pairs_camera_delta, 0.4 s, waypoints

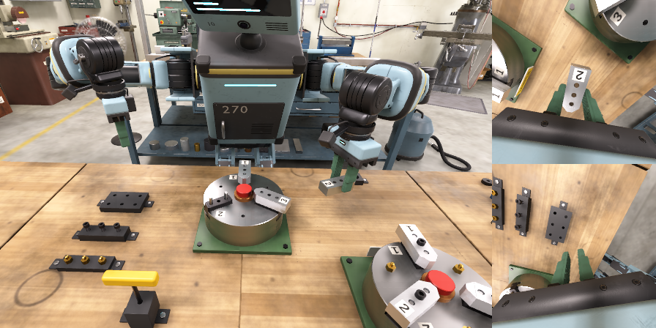R -320 -63 661, -2 84 54, -50 -48 72, 16. L 222 41 587, -1 84 54, -35 -51 79, 32. Base. Camera 480, 2 -84 -54

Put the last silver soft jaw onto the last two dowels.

R: position x=+0 y=+0 z=+0 rotation rx=-0.1 ry=+0.0 rz=+0.0 | L: position x=-162 y=-14 z=-25 rotation rx=+0.1 ry=-4.4 rz=-2.8 grip=-32 | base forward=+0 left=+0 turn_left=+0.0
